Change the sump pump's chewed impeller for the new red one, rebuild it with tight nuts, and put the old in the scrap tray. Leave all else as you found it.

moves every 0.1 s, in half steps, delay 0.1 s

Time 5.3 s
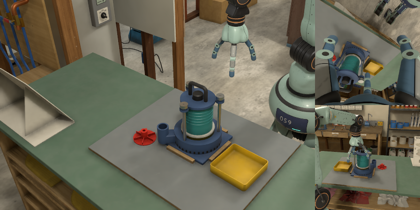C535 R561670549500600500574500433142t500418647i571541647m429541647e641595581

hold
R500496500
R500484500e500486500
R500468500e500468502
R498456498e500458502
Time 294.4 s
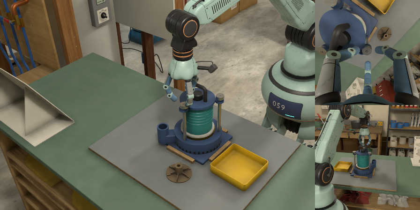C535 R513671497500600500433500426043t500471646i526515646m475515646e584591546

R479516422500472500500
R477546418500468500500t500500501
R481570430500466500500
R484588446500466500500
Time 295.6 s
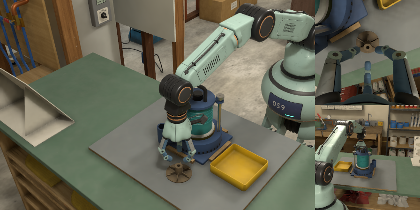C535 R507711473500600500484500401042t500471647i526514647m475515646e570623527

R500502500
hold
hold
hold
R500512498
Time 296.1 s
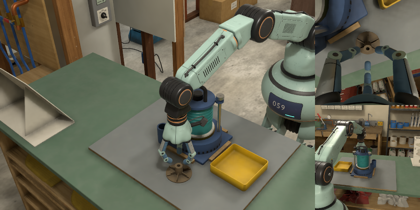C535 R507712473500600500483500401042t500471647i526514647m475515646e570623527

R500528498
R500540498
R498542500
R500536500
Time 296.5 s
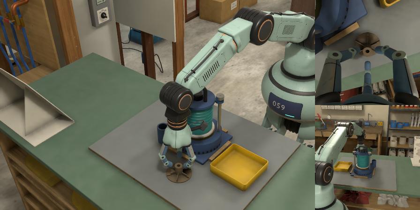C535 R507717472500600500483500401042t500471647i526514647m475515646e569626526

R500522500
R500510500
hold
hold
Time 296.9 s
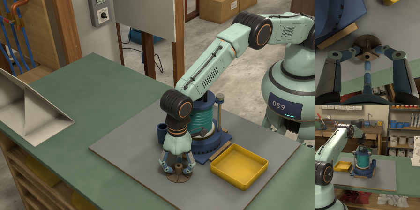C535 R507722472500600500483500401042t500471647i526514647m475515646e568629525

hold
Rt500513500i489494500m510494500
hold
Rt500512500i489494500m510494500
Rt500503499m504497500
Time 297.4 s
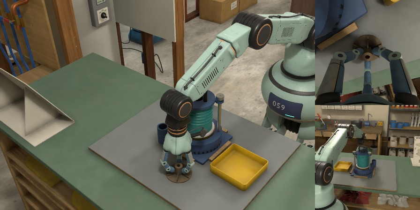C535 R507722472500600500483500401024t500482647i518510647m483511647e568629525

Rt500504498i496497498m502498499
Rt500509496i490494494m508495495
Rt500514494i485491491m515492492
Rt500513494
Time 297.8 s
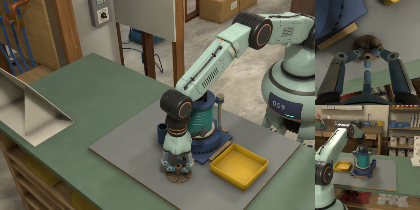C535 R507722472500600500483500401020t500483647i516510647m484509647e568629525

Rt500510496i489493494m512494494
Rm512493494
R502488500500498500500t500509496
R506470500500494500500
R524452500500488500500
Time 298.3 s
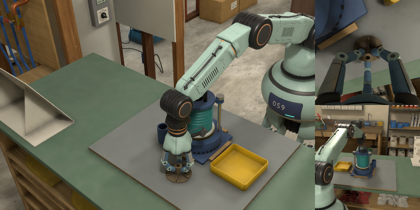C535 R507721472500600500484500401019t500484647i516509647m484510646e569626526

R552438498500482500500
R576438499500478500500
R594448501500476498500t500511495i487492493m513492493
R602462501500474498500t500512494i485491492m515491492
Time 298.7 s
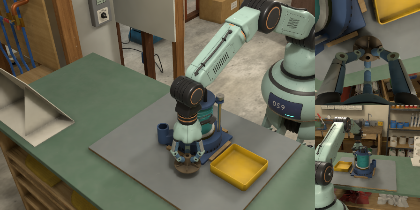C535 R517710472499600500496500400019t500484647i516509647m484510646e576614527

R606470499500474498500t500513494i484490491m517491491
R608480499502474500500
R608488499502476500500
R596498499500478498500
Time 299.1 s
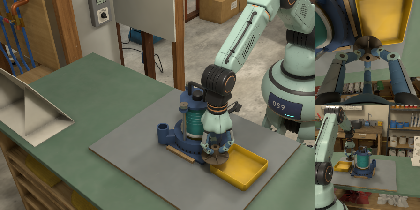C535 R539703473499600500516500401019t500484647i516509647m484510646e589598530

R576510501500482498500
R550520500500488498500t500511495i486492493m514492493
R522524498500494498500t500509495i488493493m512492493
R506520500t500509496i489493494m512493494
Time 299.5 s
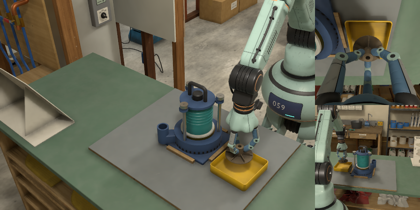C535 R557705473500600500529500404019t500484647i516509647m484510646e597592531

hold
R498500500500498500500
hold
hold
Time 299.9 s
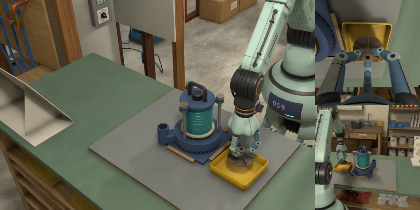C535 R557707473500600500530500405019t500484647i516509647m484510646e597593531

R500500500
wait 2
R500512502
R498526506
R498534506
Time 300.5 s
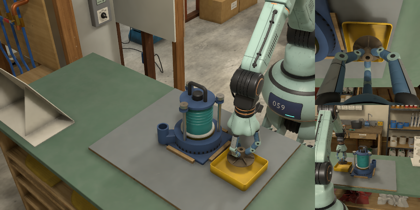C535 R557709473500600500530500405019t500483647i516509647m484510646e596594530

R500538502
R500542500
R500540500
R500532500
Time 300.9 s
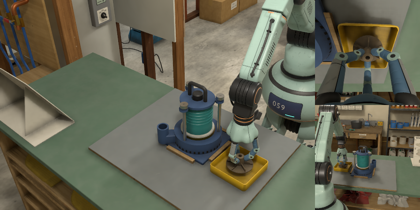C535 R557718474500600500530500405019t500483647i516509647m484510646e594598527

R500520500t500507497i491496496m509495496
R500510500t500502499i497499499m503498499
Rt500499500i501500500m499501500
Rt500497500i503501500m497502500
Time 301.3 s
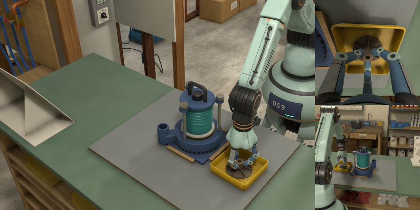C535 R557721474500600500530500405020t500483647i516509647m484510646e593599526

R500502500t500495500i504502500m496502500
Rt500489500i508505500m491505500
Rt500491500i506504500m494503500
Rt500495500m497502500
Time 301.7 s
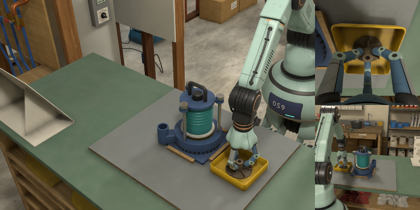C535 R557722474500600500530500405034t500475647i522512647m478513647e593599526

hold
hold
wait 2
R500482502
R502460502t500494500i504502500m495502500
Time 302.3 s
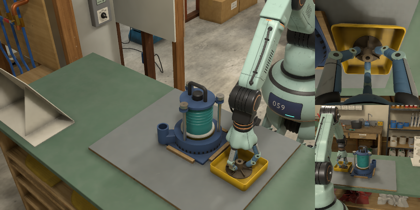C535 R557722474500600500530500405039t500472647i524514647m476514647e593599526

R506438508t500483500i515508500m485508500
R510420512t500475500i521512500m478512500
R518414524
R528418536
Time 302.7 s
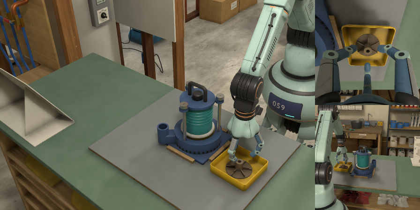C535 R558706476500600500530500405074t500454647i539522647m462522647e599589534

R534438546
R536458548
R530478540
R520492526
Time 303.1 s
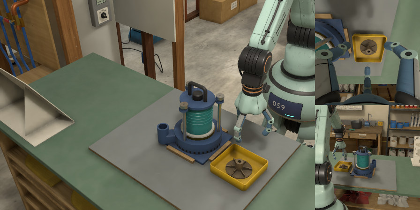C535 R564695484500600499530499405089t500447647i545526647m454526647e605581543

hold
R502502502
hold
hold
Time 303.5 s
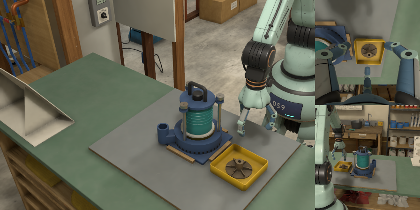C535 R567694488500600500530500405089t500447647i545526647m454526647e607579545

hold
hold
hold
hold
